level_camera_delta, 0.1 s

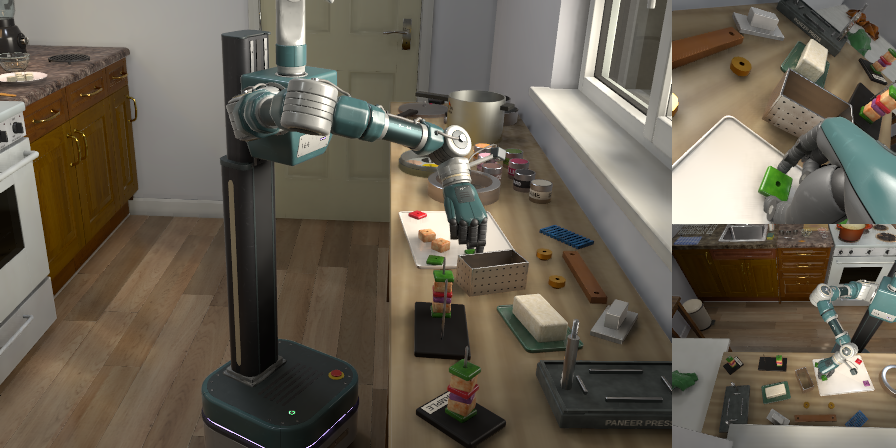R 292 617 1355, 11 99 2, 16 0 -99, 14, tips 15 26 124, 15 67 126, 7 44 66, -9 40 58, -21 40 53. Base. Camera 1500, 0 38 92, 100 -1 0

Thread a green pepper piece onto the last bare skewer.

R499473499500500500486t501510497i501489497m500500498r500500500l500501498 B500500500
